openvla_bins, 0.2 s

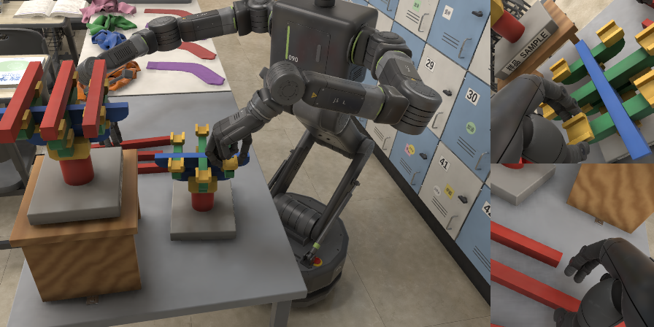R -376 -56 1237, 20 77 61, 14 60 -79, 42, tips 15 19 124, 24 76 125, 6 75 125, -10 40 66, -22 39 59. L -36 -9 945, -5 80 60, 99 -4 14, 29, tips 15 -23 124, 24 -67 126, 7 -68 125, -10 -43 56, -22 -42 51. Base. Camera 1571, 5 -80 -60

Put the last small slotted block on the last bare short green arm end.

128 128 128 128 128 128 114 128 128 128 128 127 128 128 128 128 128 128 128 128 128 128 127 128 128 128 129 128 39 128 128 128 128 128 128 128 128 128 128 128 128 128 128 128 128 128 128
